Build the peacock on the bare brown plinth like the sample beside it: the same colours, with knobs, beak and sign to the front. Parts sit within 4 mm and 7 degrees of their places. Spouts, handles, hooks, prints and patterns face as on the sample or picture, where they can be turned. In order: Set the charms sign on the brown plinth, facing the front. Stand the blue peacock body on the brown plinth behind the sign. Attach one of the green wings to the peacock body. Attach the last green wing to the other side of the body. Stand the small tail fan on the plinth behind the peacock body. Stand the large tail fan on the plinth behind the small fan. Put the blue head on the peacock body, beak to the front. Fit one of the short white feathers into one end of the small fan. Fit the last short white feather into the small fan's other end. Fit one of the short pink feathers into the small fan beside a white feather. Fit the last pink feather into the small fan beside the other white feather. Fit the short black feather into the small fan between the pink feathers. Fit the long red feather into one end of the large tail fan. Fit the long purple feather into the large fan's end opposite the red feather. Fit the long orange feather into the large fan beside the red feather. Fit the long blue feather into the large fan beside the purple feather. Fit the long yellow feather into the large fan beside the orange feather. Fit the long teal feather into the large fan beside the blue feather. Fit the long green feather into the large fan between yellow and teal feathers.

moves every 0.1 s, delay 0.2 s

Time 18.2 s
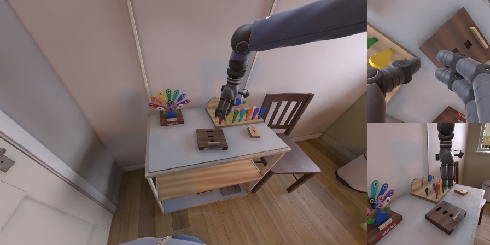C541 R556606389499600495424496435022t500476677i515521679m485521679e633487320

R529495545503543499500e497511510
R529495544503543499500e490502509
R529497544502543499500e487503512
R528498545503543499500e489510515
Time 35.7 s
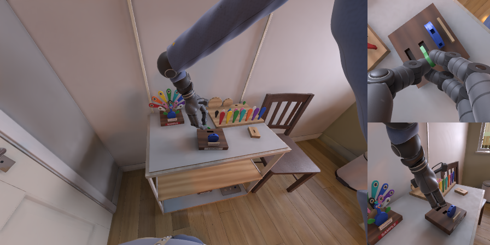C541 R522615371546588491444521420000t500492675i515509678m485504676e557471336

R499510491500500499500
R503506496500500499500
R503502498
hold
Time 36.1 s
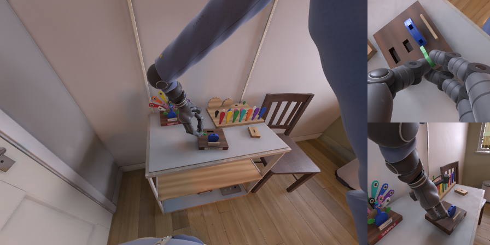C541 R519620366549587492445524420000t500492675i515509678m485504676e553473338

hold
hold
R501500500498501500500
R502500501496502499500
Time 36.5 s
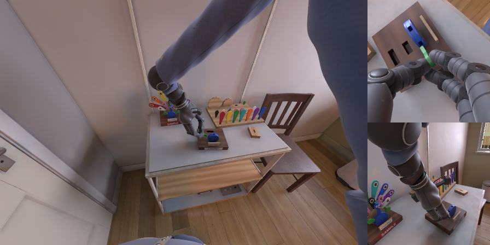C541 R520621366549587492445524420000t500492675i515509678m485504676e553474338

R502501501495503499500
R501501500495502499500
R502501500497501500500
R502500499i500485493m500494497
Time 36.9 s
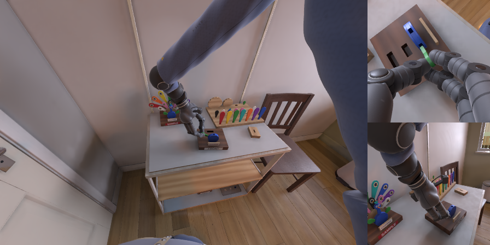C541 R521622366550585485443519420000t500492675i515509678m485504676e553476340

R503500499
R502501499
R502501499
R502501499
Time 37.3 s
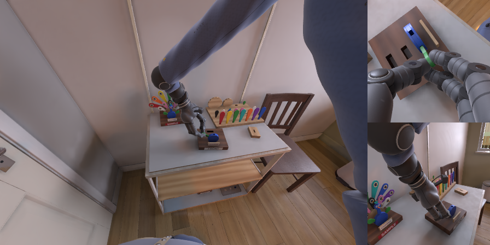C541 R522622366550585484442518421000t500492675i515509678m485503676e554476340

R502500499
hold
hold
hold
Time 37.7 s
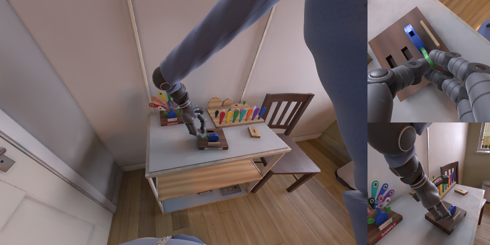C541 R523623366550585484442518421000t500492675i515509678m485503676e555476340

R502500499
R505500499499501501500
R506501500
R506501500500500502500
R505502499
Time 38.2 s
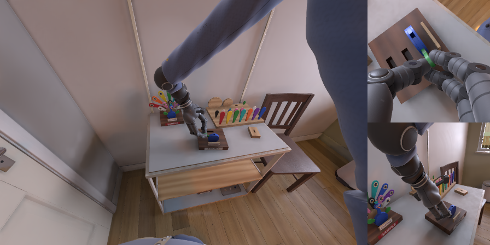C541 R525623366549586483441517421000t500492675i515509678m485503676e556477340

R505501499
R503501499
hold
hold
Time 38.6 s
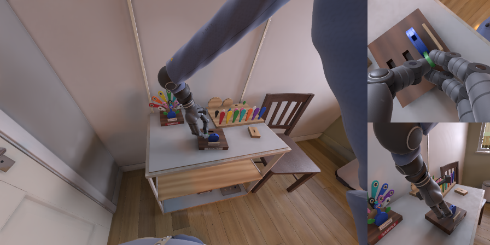C541 R526624366547586483441516421000t500492675i515509678m485503676e560477341

Rt500505498i500492497m500497499
R499499499t500501500i500499500m500499500
Rt500498500i500501500m500502500
Rt500497500i500502500m500503500
Rt500496500i500503500m500504500
R498497500t500493500i500506499m500508500
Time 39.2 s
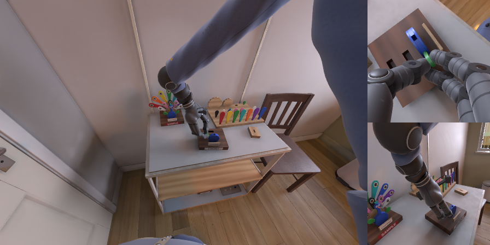C541 R526624366548586483441517421000t500491676i515511678m485504676e560477341

R496492500t500493500i500506499m500509501
R494485502500501500500t500495501i500503500m500508502e494492495
R495476506502504500500e492483488
R499470512505507500500e489474480
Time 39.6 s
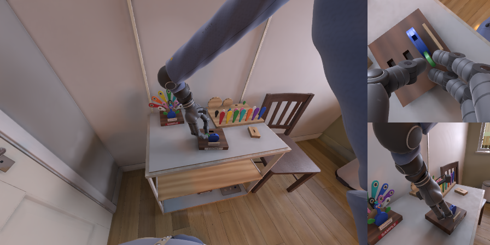C541 R526622366548586483441517421009t500483676i515517677m485513676e559475339

R511470521508512500500e502477482
R524474530511517500500m500501500e518487489
R534481536513521501500
R538485538515524501500
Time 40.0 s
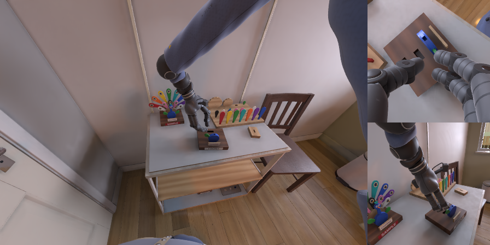C541 R527612372546587484434521428012t500482677i515517678m485516678e558467333

R540488538516526501500
R540490537516528501500e539507500
R540492536516530501500e539510500
R540493536517532502500e541513501
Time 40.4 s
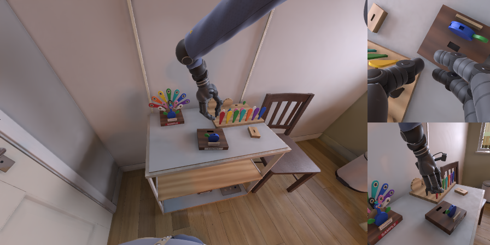C541 R544606390538592487412532465012t500482677i515517678m485517678e577467331

R541495536517534503500e543516501
R541496536516535503500e542518501
R541498536515536504500e540521501
R540499536515537504500
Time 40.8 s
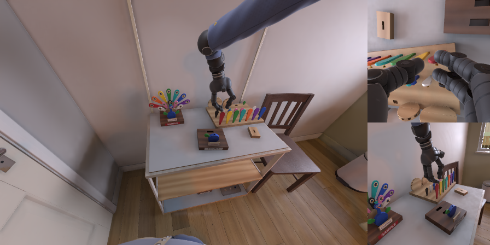C541 R558604404531595491406532510012t500482677i515517678m485517678e590471331

R541499536514537505500
R541500535513537505500
R541502535512537506500
R540503535511536506500
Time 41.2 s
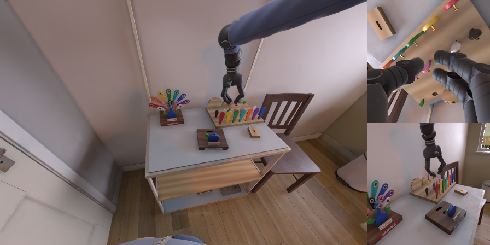C541 R578604421520598497428517568012t500482677i515517678m485517678e610482331

R540505535510535506500
R540507535509534507500
R539509535507533507500
R539511535506531507500
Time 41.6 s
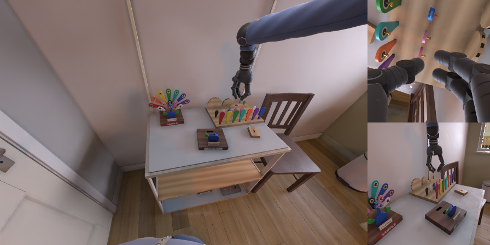C541 R592606435512599502466503594012t500482677i515517678m485517678e619491333

R535514533505527506500
R532517530505524505500e500532515
R526518525504520504500
R520519520503515503500
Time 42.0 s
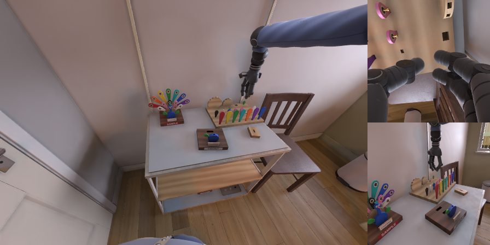C541 R610612451503600506515494599012t500482677i515517678m485517678e623508338

R512519515502511503500
R507518510502508502500
R503514505502505501500
R501509502501503500500
